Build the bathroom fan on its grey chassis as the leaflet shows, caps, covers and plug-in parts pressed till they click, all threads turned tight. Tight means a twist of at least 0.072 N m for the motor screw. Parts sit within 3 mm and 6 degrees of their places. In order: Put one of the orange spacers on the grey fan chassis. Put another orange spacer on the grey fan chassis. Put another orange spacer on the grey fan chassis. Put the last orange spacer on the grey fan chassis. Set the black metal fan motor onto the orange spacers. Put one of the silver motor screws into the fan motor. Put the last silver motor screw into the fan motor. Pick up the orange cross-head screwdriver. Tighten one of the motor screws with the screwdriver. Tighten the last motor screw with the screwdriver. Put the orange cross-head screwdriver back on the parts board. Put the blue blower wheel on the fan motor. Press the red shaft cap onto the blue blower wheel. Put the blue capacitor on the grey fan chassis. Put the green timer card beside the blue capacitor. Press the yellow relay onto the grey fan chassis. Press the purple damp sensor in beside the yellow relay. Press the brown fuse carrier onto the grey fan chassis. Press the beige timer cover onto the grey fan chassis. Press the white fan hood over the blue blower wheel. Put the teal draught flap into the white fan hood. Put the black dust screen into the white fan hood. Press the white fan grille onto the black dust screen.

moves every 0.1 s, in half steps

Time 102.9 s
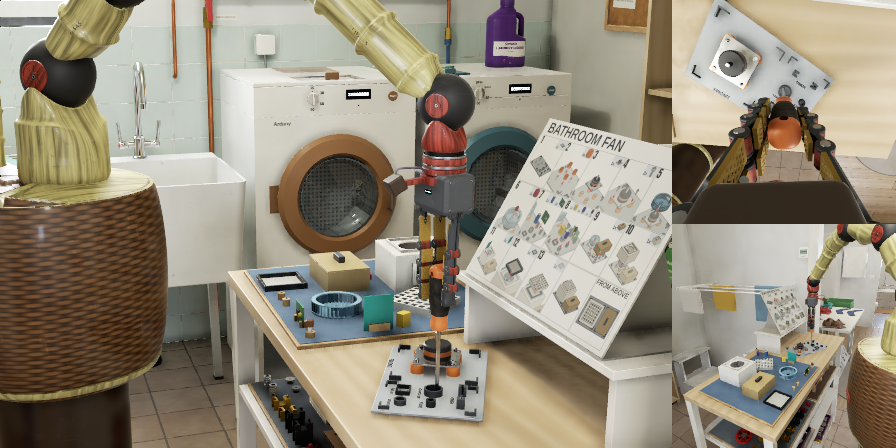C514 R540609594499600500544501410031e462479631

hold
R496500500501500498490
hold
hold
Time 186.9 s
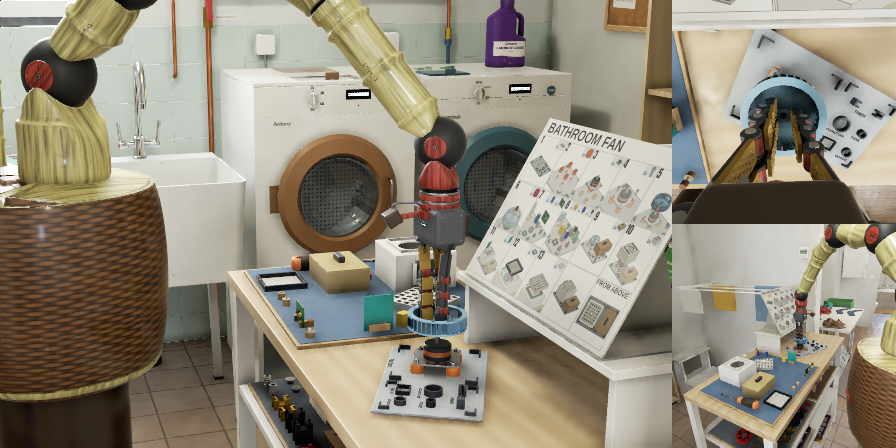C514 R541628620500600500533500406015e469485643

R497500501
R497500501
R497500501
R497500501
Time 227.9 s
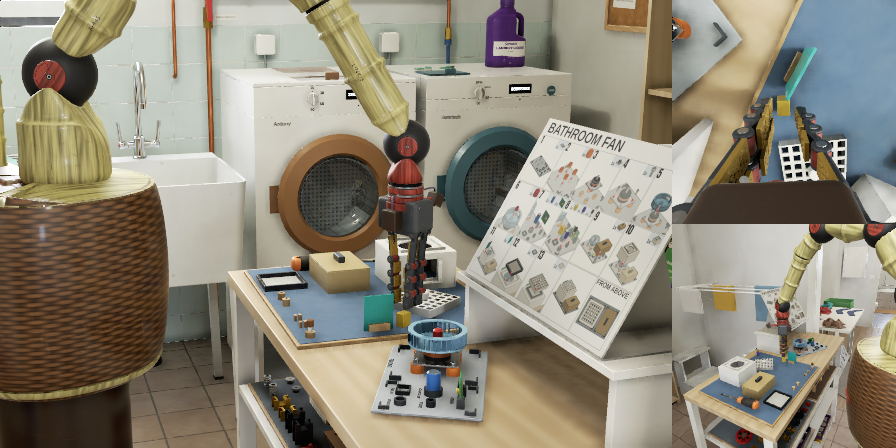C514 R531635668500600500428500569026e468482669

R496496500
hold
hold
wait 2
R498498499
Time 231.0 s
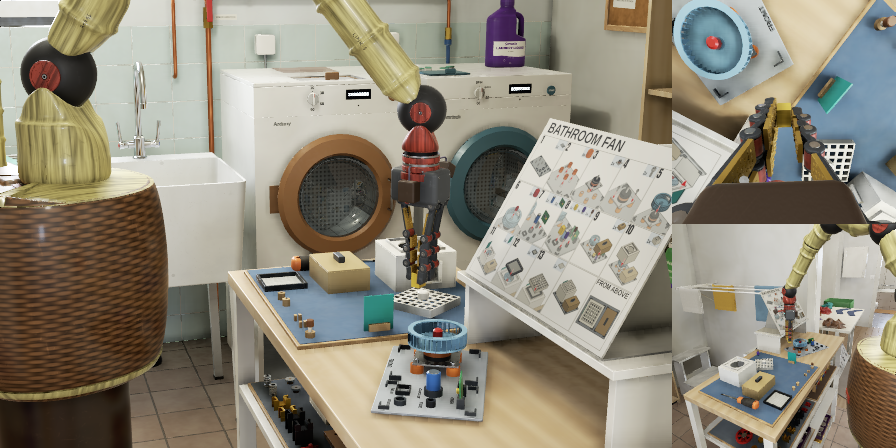C514 R537618648500600501418499557016e463474659

R504496389498474499500
R497500386498474499500
R486504385498474499500
R481504387498474499500
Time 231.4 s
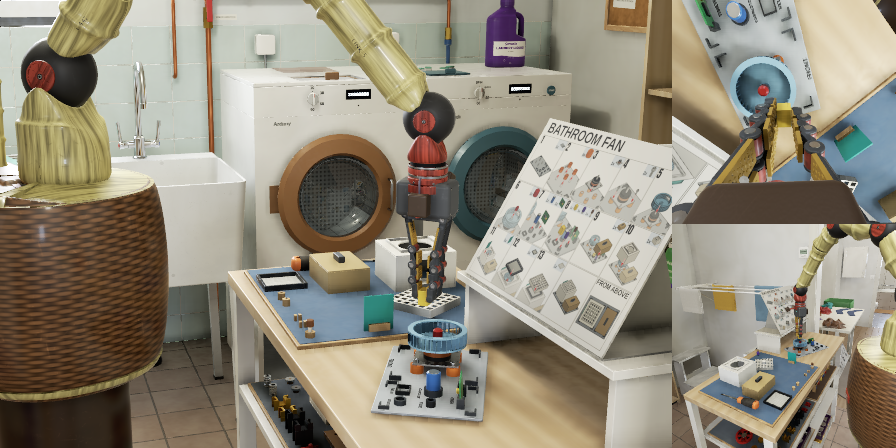C514 R537619624500600501409499541016e463477646

R472508391498474499500
R465516397498474499500
R463528410498478499500
R466542426497482501500
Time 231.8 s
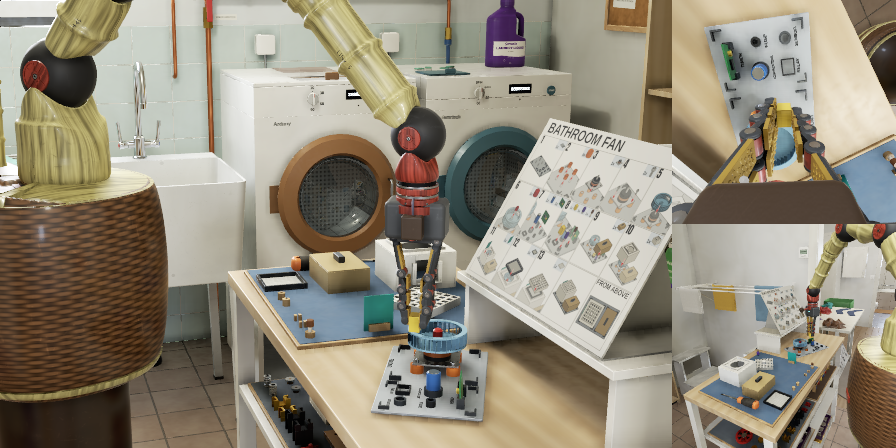C514 R530623603500600501403500524016e461480634

R472558447497488501500
R479566466498492499500
R486562482
R492544494
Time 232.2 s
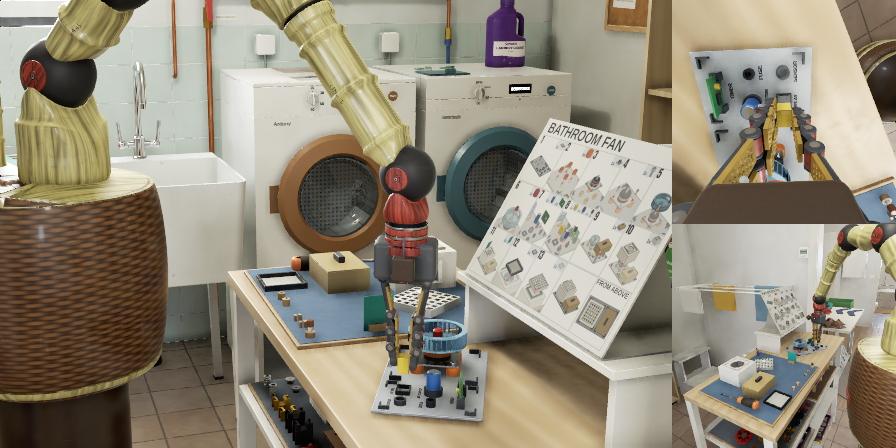C514 R526636594500600501402499517016e463489627

R496520498
R496504500498500499500
hold
hold
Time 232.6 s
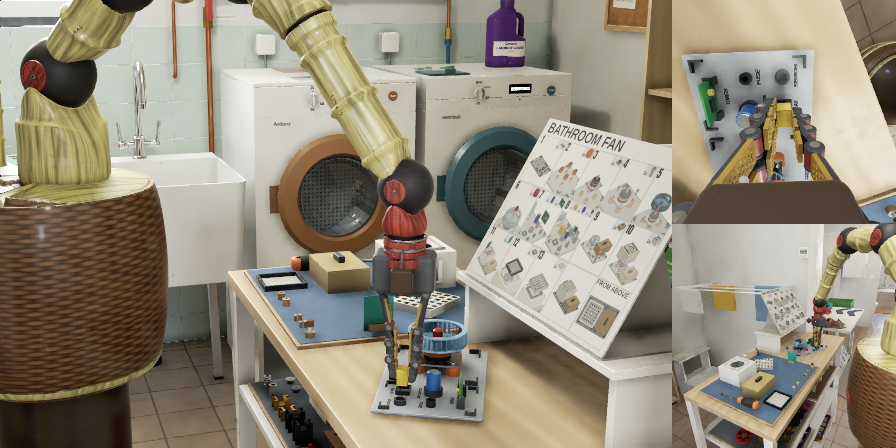C514 R526639594500600500402500517016e464491627

hold
R499498502
R499500502
R498502504
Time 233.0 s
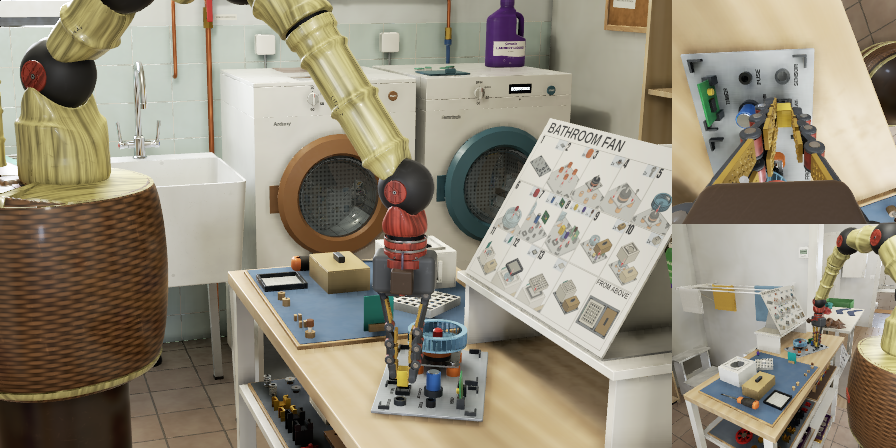C514 R526640594500600500402500517016e464492627

R496502503
R496500503
R496500503
R497502501
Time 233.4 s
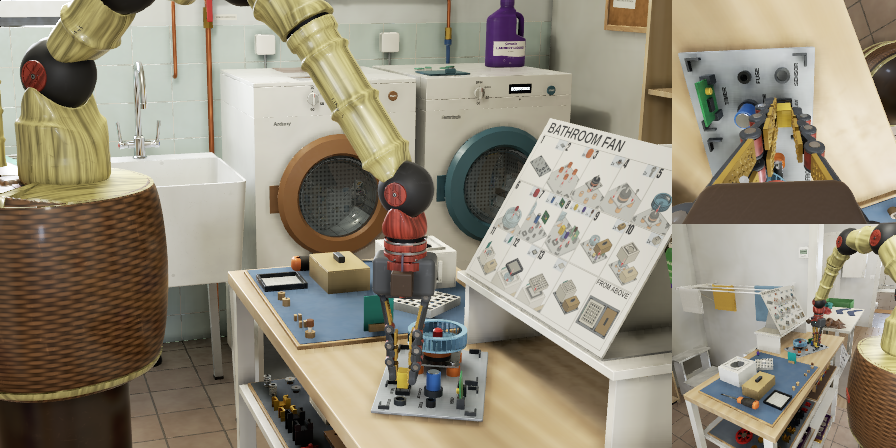C514 R526641595500600500402500517016e465492627

R497504501
R497504501
R496506503
R496506503
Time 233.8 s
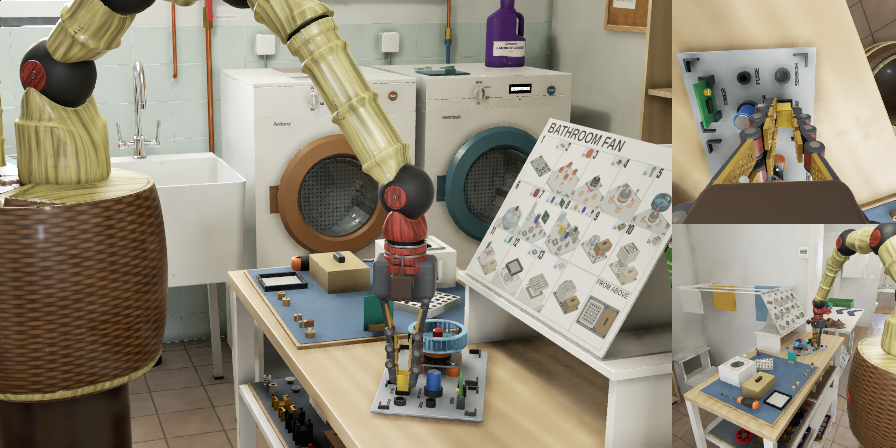C514 R526642595500600500402500517016e465493627

R496508503
R495512502
R495516502
R495518502
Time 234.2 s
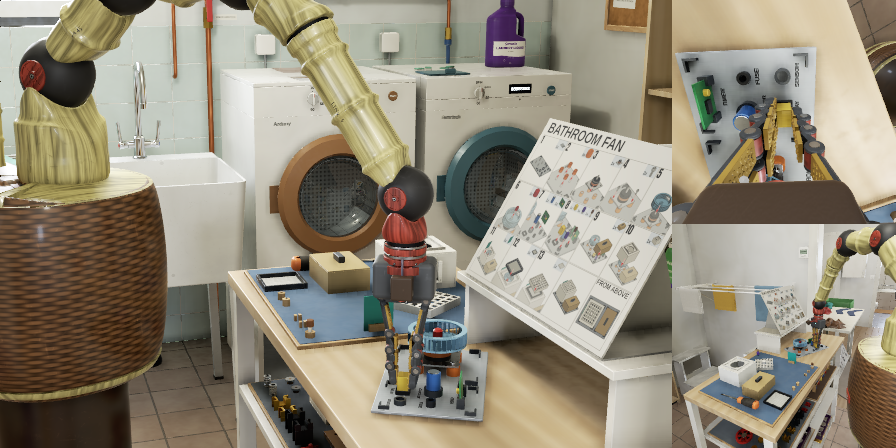C514 R526642595500600500402500517016e465494627

R495520502
R498496499
R497496501
hold
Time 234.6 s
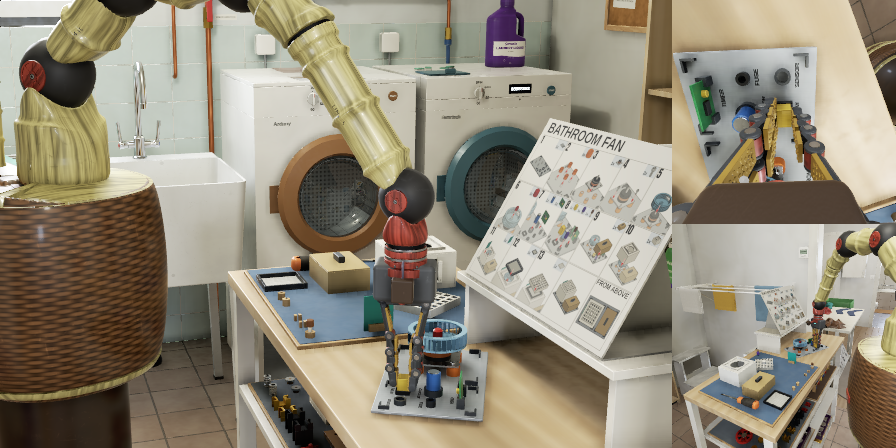C514 R526643595500600500402500517016e465495627

hold
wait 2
R497496501500500500510
R496496503500500500509
hold
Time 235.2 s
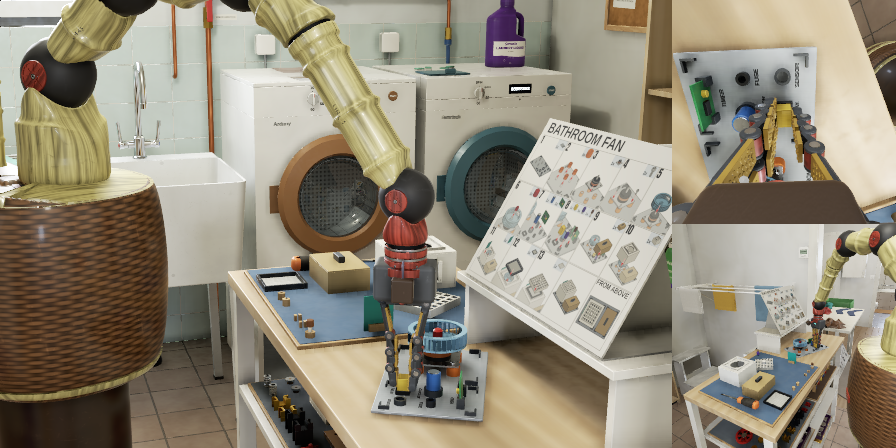C514 R526643595500600500402500517016e465494627

hold
R497494501
R498494499
hold
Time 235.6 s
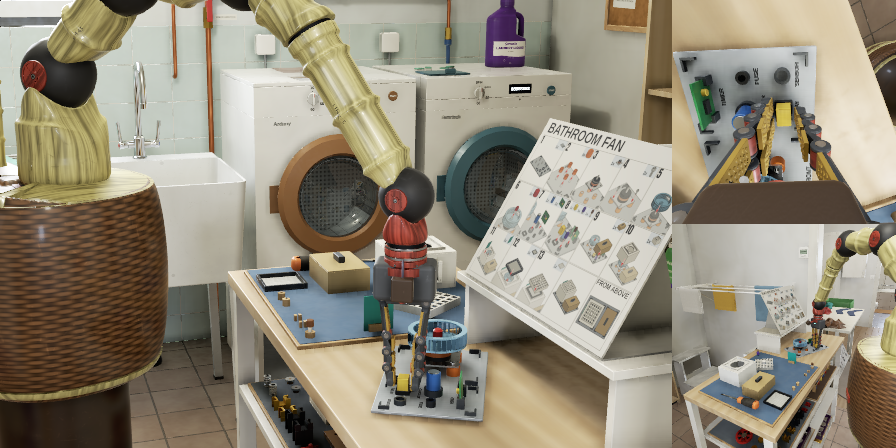C514 R526643595500600500402500517025e465494627

hold
hold
R497478501
R496458503
R497434507
